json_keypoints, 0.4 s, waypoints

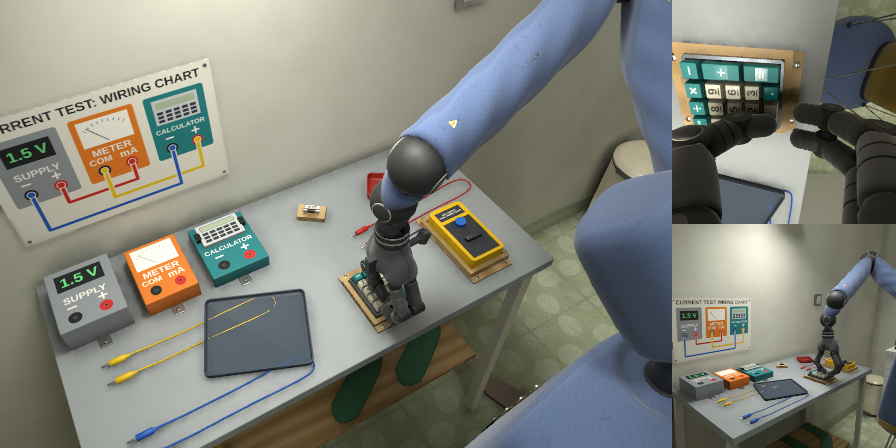R 466 73 46, -8 0 -100, -99 -12 8, 15, tips 0 -19 159, 15 18 161, -15 18 161. Camera -62 420 954, 62 -28 -74, -40 -92 1
{"arm": {"points": [475.2, 73.6, 165.8, 482.8, 75.2, 44.8, 448.6, 71.1, 47.5], "thumb": [0.0, -19.3, 158.8], "index": [15.2, 17.7, 160.7], "middle": [-15.2, 17.7, 160.7]}}

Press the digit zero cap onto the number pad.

{"arm": {"points": [474.2, 73.7, 153.7, 478.9, 74.5, 32.6, 444.8, 70.5, 36.2], "thumb": [0.0, -19.5, 158.8], "index": [15.2, 17.7, 159.7], "middle": [-15.2, 17.8, 160.6]}}
